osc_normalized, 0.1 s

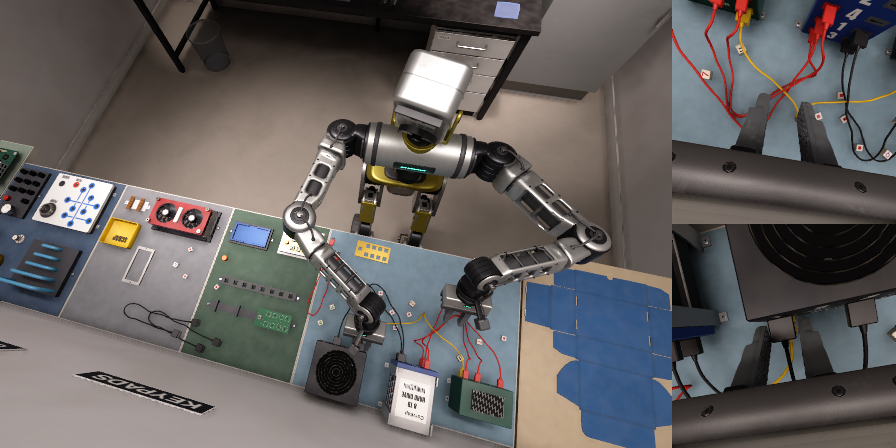R 611 -56 946, 44 -1 -90, -3 -100 0, 28. L 494 176 1038, 44 0 -90, -1 -100 -1, 28. Base. Camera 597 -85 1935, -33 -12 -94, -21 98 -5

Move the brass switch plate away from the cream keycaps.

[-0.011, 0.001, 0.028, 0.000, 0.000, 0.000, 0.50, 0.000, 0.000, 0.000, 0.000, 0.000, 0.000, 0.50, 0.000, 0.000, 0.000]
